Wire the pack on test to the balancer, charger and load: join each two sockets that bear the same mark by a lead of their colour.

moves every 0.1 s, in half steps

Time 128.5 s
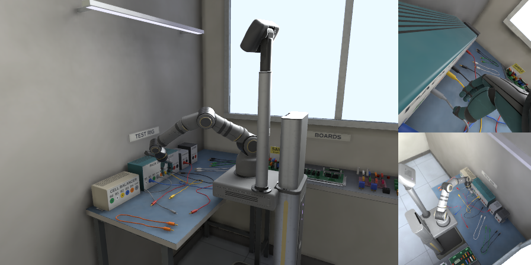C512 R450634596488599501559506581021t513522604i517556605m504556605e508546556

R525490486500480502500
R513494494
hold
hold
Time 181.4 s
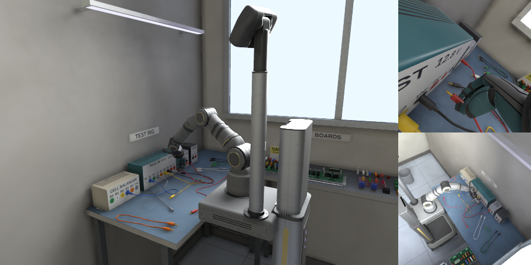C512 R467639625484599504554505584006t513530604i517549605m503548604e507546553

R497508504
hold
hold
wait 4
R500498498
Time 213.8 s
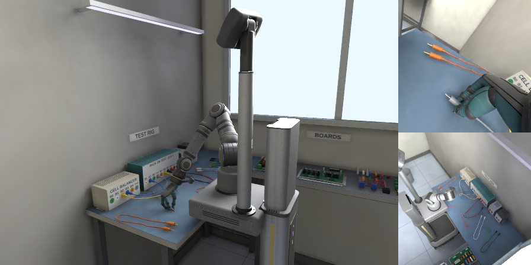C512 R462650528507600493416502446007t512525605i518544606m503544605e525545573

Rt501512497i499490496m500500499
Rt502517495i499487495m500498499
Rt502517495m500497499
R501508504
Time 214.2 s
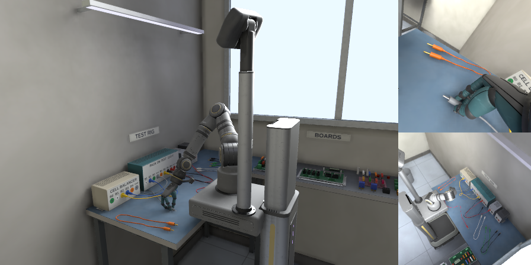C512 R462650529507599493415502447005t513526605i522542605m503545604e525545574

R495490505500504498500
R488466510501510496500t501517495
R477442516501526492500
R468430521504542489500
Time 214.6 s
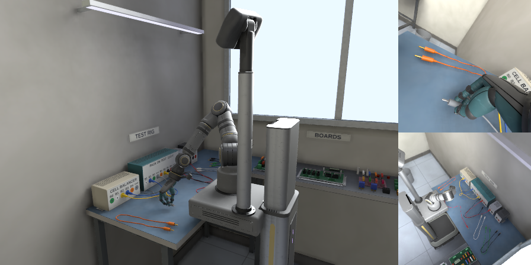C512 R460644531510599493411505455005t510525605i522540605m503546605e527542572

R465438524505554485500t503517495i495492496
R463450524503558484500t503515496i495493497e480430415
R467462527501560484500e477446423
R469470527500560486500e474456426
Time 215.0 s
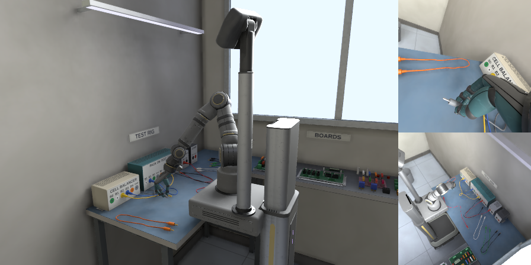C512 R454635535517598490402515488006t510526605i518542605m503546605e525530558

R469476527500560486500e472464430
R471480525500560488500
R471482527498560489500
R473484528497560491500
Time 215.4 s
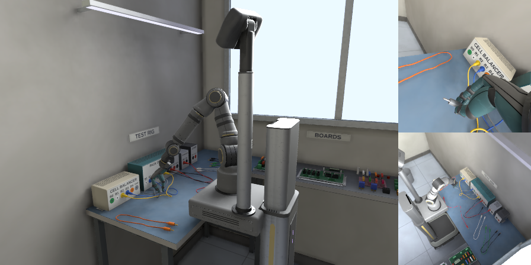C512 R449632539519597482406523524006t510526605i518542605m503546605e520524546

R473488528495560493500
R475490528497560493500
R475494528497560495500
R475496528498560498500
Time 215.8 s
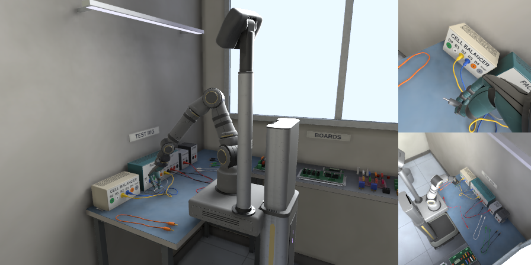C512 R444630543514595474422527556006t510526605i518542605m503546605e515523540

R475498526498560500500
R477498526500562500500
R477500524500562502500e475506493
R477502524502562502500
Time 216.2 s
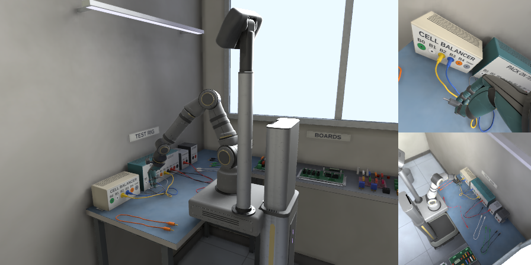C512 R439630548503595470447528581006t510526605i518542605m503546605e511524537

R477504524504562503500t504516496i498489496
R479506525506560503500t504517495i498489495m501496498
R480506523509560504500t504518494i499488494m501495498
R480508523509560504500
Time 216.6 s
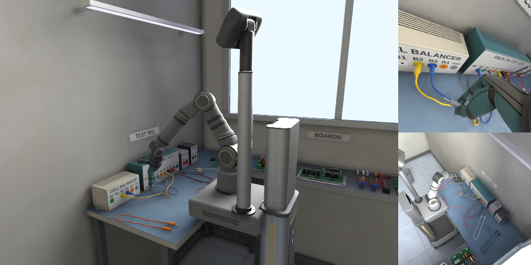C512 R435631552491596474480524595005t509524605i515541605m504543604e505526536

R478510520511562504500
R478512520512560502500t505520494
R478516520514560500500
R480518519514560499500
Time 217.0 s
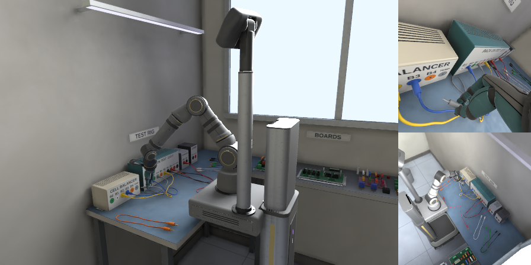C512 R431634556483598486516516597005t509524605i516540604m504543604e497531535

R480522519515558497500
R483524517515556497500e443552502
R485526514513546496500
R490524510511536498500
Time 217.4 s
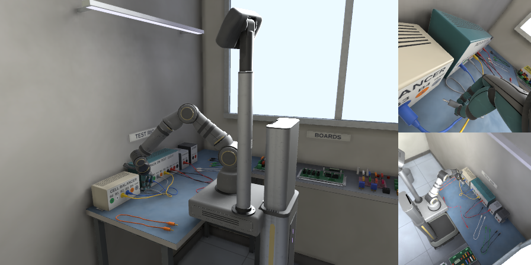C512 R428638559483599500546508588005t509524605i516540604m504543604e487539535

R493518507506524499500
R497512506504514499500
hold
R500502502
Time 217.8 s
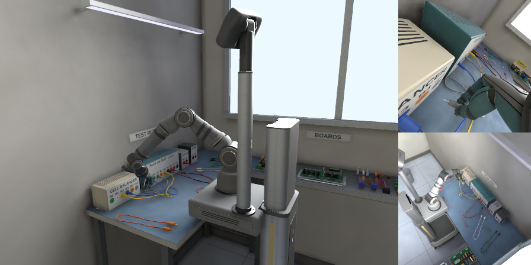C512 R427640560484599504554505584005t509524605i516540604m504543604e484543535

hold
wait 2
R505488497496494501500
R510478492491484505500
R517470483484470507500
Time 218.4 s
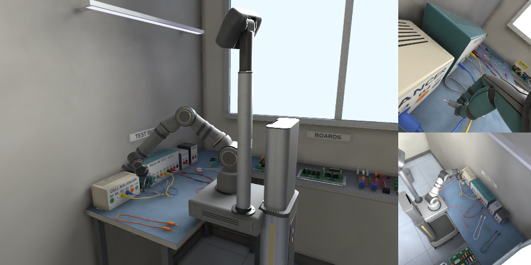C512 R428639559483599502551507586005t509524605i516540604m504543604e485541535

R523472476478458508500
R528478470477450506500
R528482466477446504500
R529488464481446503500
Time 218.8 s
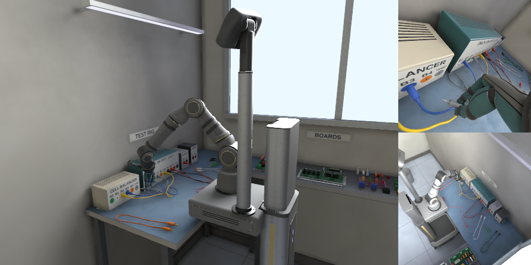C512 R431635554481597486529519594005t509524605i516540604m504543604e495532536

R527490464484446501500
R527494460490444498500
R527498460494442497500
R528502458502442498500
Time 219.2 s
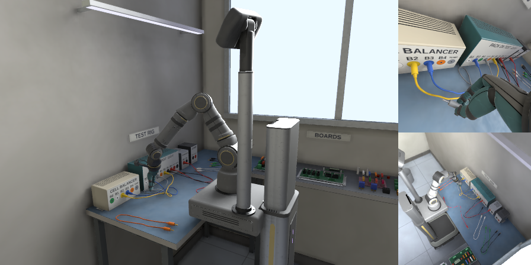C512 R437633546489595472492527596005t509524605i516540604m504543604e503527535

R527506460508444499500
R527510460514444502500
R527516460517446505500
R525524462521448508500
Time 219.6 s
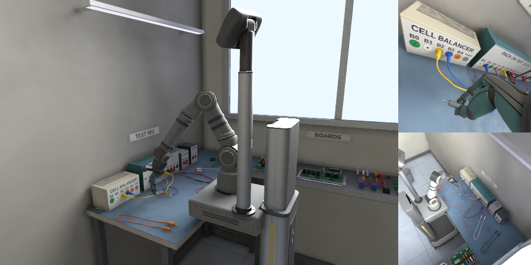C512 R442635539497597477459520589005t509524605i516540604m504543604e507524531

R524532466523450510500e493502484
R519546473520454512500
R514556478516460511500
R506554487511474508500
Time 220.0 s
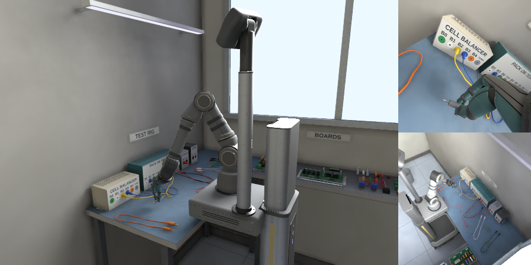C512 R445641534497599487437508577005t509524605i516540604m504543604e503526529

R501546492
R500534498t507520494
R500524500500498502500
R500512502
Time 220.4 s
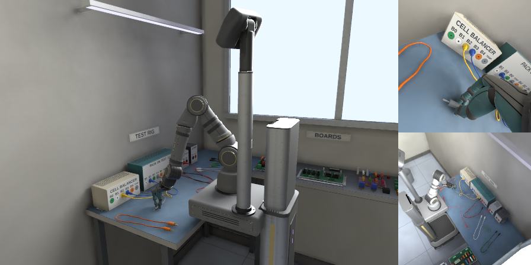C512 R446649532495599491431503572005t509524605i516540604m504543604e497530532

hold
hold
R500502502
hold
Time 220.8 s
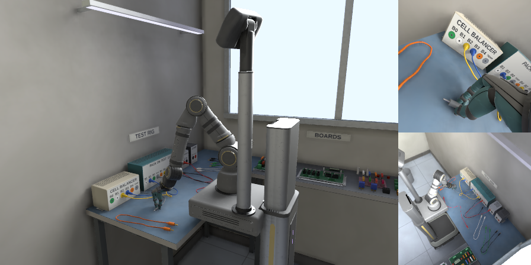C512 R446650532494599490430503572005t509524605i516540605m504543604e496531532

hold
Rt505516496i501492497
Rt502505499i500498499m500499500
Rt500499500i500501500m500501500
Rt500499500
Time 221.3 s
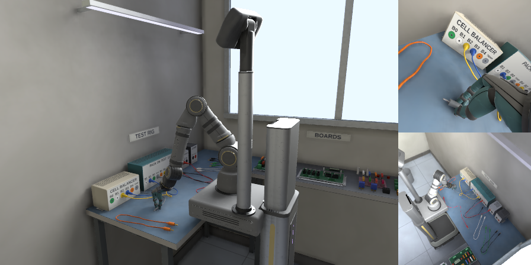C512 R446650533494599490430503572007t509523605i516540605m504543604e496531532

Rt500499500i499502501m500503500
Rt500498500i499503501m500503500
Rt501496500i499509501m500507501
Rt503494499i500518500m500509501
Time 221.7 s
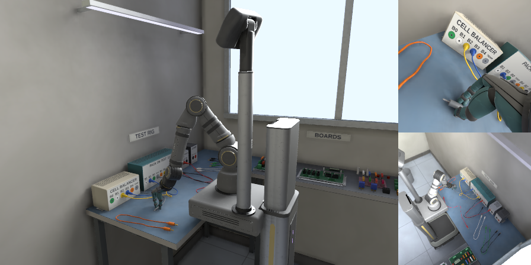C512 R446650533494599490430503572011t509521605i515543606m504547604e496531532

Rt504495499i501515499m500508501
Rt503499499i501514499m499508501
Rt502504500i501508499m499507501
R500500502t501506500i501501500m499507502
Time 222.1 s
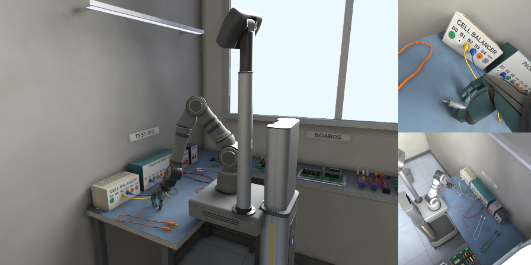C512 R446650532494599490430503572025t512518604i516558605m504553604e496531532

Rt500505500i502499500m499506502
Ri501497500m499506502
hold
Rm500505502
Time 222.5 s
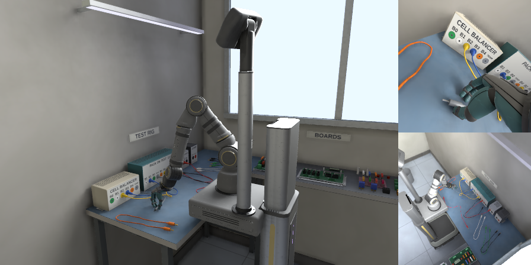C512 R446650532494599490430503572021t513523604i517556605m503555604e496531532

R500498502m500505502
R499484504
R501468504m500505502
R508452512i500500501m501500501
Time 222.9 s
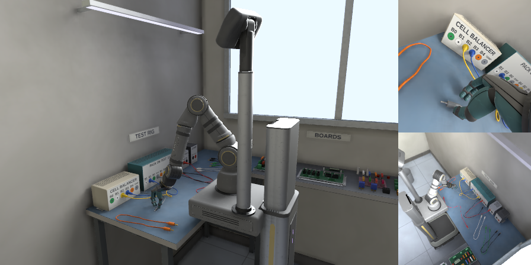C512 R446648533494599490430503572022t513523604i517556605m503560606e498529531

R517446517m501497499
R520452522m500496499
R521464520m500497499
R516476515
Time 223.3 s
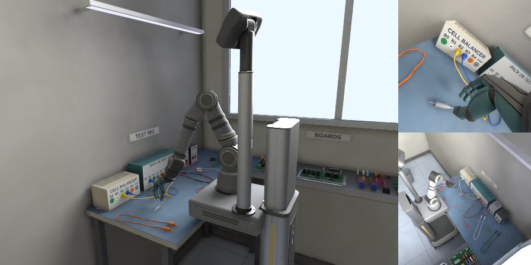C512 R449640536494599490430503572021t513523604i517556606m503557606e508523528

R510484512
hold
hold
hold
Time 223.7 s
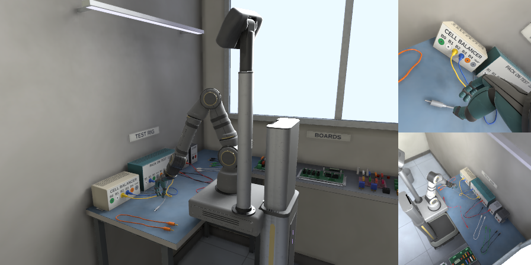C512 R450638537494599490430503572020t513523604i517556606m504556605e511522528

hold
R498504498500490500500
R495508493500480500500
R490514490500466500500
R488516488500460500500
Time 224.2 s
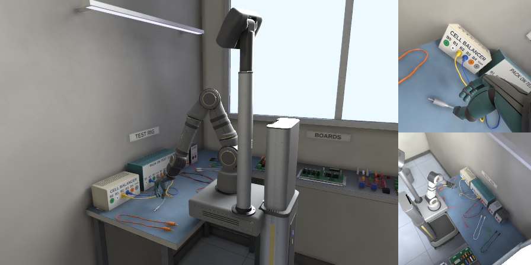C512 R450639536495599490423503564020t513523604i517556606m504556605e510523529

R488518486500456500500
R489520484500456500500
R490528486500464500500e479522551
R492536490500472500500e473530560
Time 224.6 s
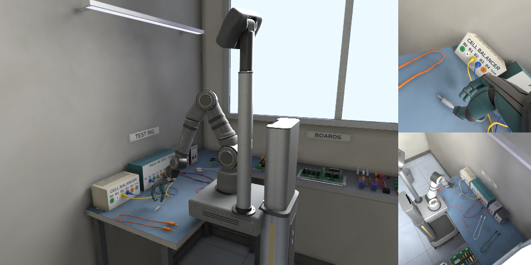C512 R448643533498599490410503543020t513523604i517556606m504556605e507525535

R494538497e471532558
R498536500
R500532500
R500530500e478528533
